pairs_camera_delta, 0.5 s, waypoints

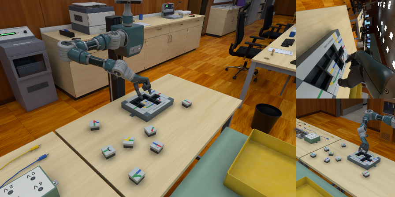R -14 -23 1122, 41 91 10, 67 -37 64, 40, tips 15 9 124, 15 84 125, 6 44 74, -10 40 66, -21 39 59. Base. Camera 1515, 4 -85 -53

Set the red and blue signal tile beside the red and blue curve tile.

position x=+1 y=-2 z=-1 rotation rx=+0.0 ry=-0.1 rz=+0.0 grip=-1 thumb thumb_x=+0 thumb_y=+1 thumb_z=+0 index index_x=+0 index_y=-1 index_z=+0 middle middle_x=+0 middle_y=+0 middle_z=+0 ring ring_x=+0 ring_y=+0 ring_z=+0 little little_x=+0 little_y=+0 little_z=+0 | base forward=+0 left=-3 turn_left=+0.0
